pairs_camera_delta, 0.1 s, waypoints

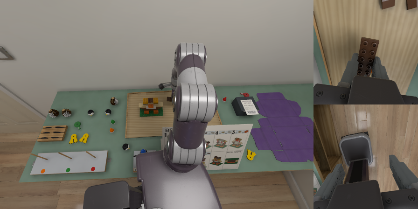R 388 492 429, 0 55 84, 16 83 -54, 94. L 112 -36 904, 1 53 85, -10 84 -53, 31. Base. Head 81 57. Camera 867, 0 -55 -84

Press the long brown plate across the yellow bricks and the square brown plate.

R: position x=+0 y=-1 z=+0 rotation rx=+0.1 ry=+0.0 rz=+0.0 | L: position x=-58 y=-20 z=-42 rotation rx=-0.5 ry=-1.1 rz=-1.4 grip=-10 | base forward=+0 left=+0 turn_left=+0.0 | head pan=-0.1 tilt=+0.0
